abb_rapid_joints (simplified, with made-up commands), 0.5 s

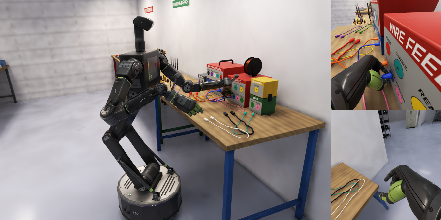R joints -3 53 14 125 53 -62 72, 471 -323 1020, 38 61 -69, 84 -54 -1, 23, tips 15 20 124, 15 73 125, 6 43 74, -10 40 66, -22 39 59. L joints 42 9 5 56 -46 -91 129, 577 483 862, 44 39 -81, 66 -75 -1, 2, tips 10 -35 123, 16 -60 126, 7 -45 63, -10 -43 56, -22 -42 50. Torso joints 448. Base. Camera 724 -1470 1457, -33 88 -34, 94 33 -5
T_ROB_R: MoveAbsJ [-2.9,53.4,14.0,124.5,52.5,-62.0,71.7], v10, fine, tool0;
T_ROB_R: g_MoveTo 22.7;
T_ROB_R: Set_thumb [14.8,20.3,124.5];
T_ROB_R: Set_index [15.4,72.8,125.2];
T_ROB_R: Set_middle [6.1,43.4,74.4];
T_ROB_R: Set_ring [-9.8,40.0,66.0];
T_ROB_R: Set_little [-21.6,38.7,59.4];
T_ROB_L: MoveAbsJ [41.6,9.4,5.0,56.4,-45.9,-91.1,129.3], v10, fine, tool0;
T_ROB_L: g_MoveTo 2.3;
T_ROB_L: Set_thumb [9.6,-35.2,122.8];
T_ROB_L: Set_index [15.7,-59.8,125.8];
T_ROB_L: Set_middle [6.9,-45.3,62.9];
T_ROB_L: Set_ring [-10.3,-42.9,55.7];
T_ROB_L: Set_little [-22.2,-41.9,50.4];
Set_torso [447.9];
Set_base [0.0,0.0,0.0];

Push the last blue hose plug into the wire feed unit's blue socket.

T_ROB_R: MoveAbsJ [17.2,53.1,-6.9,127.2,41.8,-76.6,80.9], v200, fine, tool0;
T_ROB_R: g_MoveTo 22.8;
T_ROB_R: Set_thumb [14.9,20.0,124.5];
T_ROB_R: Set_index [15.3,72.9,125.2];
T_ROB_R: Set_middle [6.5,43.4,73.7];
T_ROB_R: Set_ring [-9.9,40.1,65.4];
T_ROB_R: Set_little [-21.4,38.7,59.4];
T_ROB_L: MoveAbsJ [37.7,8.4,4.9,67.3,-46.4,-96.1,125.0], v100, fine, tool0;
T_ROB_L: g_MoveTo 12.5;
T_ROB_L: Set_thumb [10.7,-26.1,123.1];
T_ROB_L: Set_index [14.8,-69.4,125.6];
T_ROB_L: Set_middle [6.8,-44.3,64.4];
T_ROB_L: Set_ring [-10.4,-42.0,57.7];
T_ROB_L: Set_little [-21.5,-40.9,52.4];
Set_base [-0.1,0.0,0.0];
